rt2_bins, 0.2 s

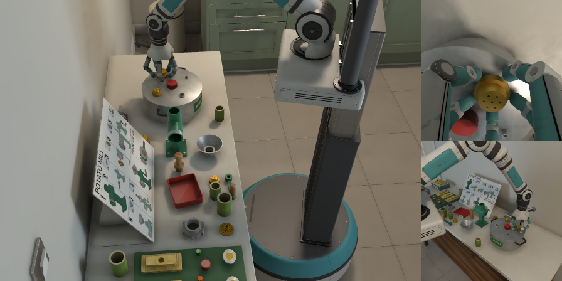R 631 -94 118, 0 0 -100, -90 -43 0, 52, tips 0 -35 146, 33 -10 146, 20 28 147, -19 27 146, -32 -9 146. Base. Camera 154 1493 1380, 12 -70 -71, -98 -18 1

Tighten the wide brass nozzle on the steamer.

0 128 128 128 127 126 209 161 128 129 128 127 129 129 128 128 128 128 128 128 128 128 128 128 128 128
